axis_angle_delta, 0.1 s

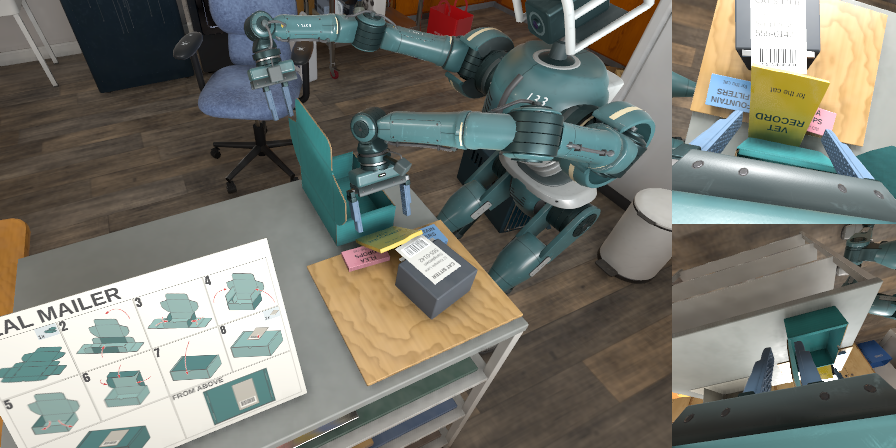R 602 -282 175, -3 49 -87, -100 1 4, 30. L 505 88 95, -2 40 -92, 100 0 -2, 110. Base. Camera 874 643 757, -29 -63 -72, -91 41 0

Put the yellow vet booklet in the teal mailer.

left position: -0.2 -0.1 -1.0; rotation: 1.00 0.05 0.00 8.7
